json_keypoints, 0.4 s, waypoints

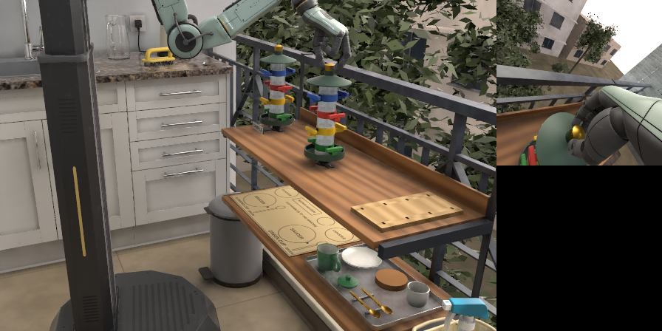R 614 -78 307, 0 1 -100, 80 -60 0, 21, tips 19 36 148, 30 75 149, 7 76 149, -14 51 67. Base. Camera 77 -1511 570, 19 91 -36, 98 -20 1
{"arm": {"points": [614.3, -78.4, 427.2, 598.0, -65.7, 307.3, 630.5, -89.8, 307.1], "thumb": [19.1, 36.0, 147.9], "index": [30.5, 75.2, 149.1], "middle": [7.4, 76.0, 148.8], "ring": [-13.5, 51.2, 67.3]}, "base": [0.0, 0.0, 0.000]}

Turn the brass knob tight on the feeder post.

{"arm": {"points": [615.5, -78.8, 428.0, 611.4, -66.2, 308.1, 618.6, -91.0, 308.0], "thumb": [20.8, 52.8, 143.0], "index": [29.3, 68.5, 147.2], "middle": [8.0, 70.3, 146.3], "ring": [-13.5, 51.2, 67.2]}}
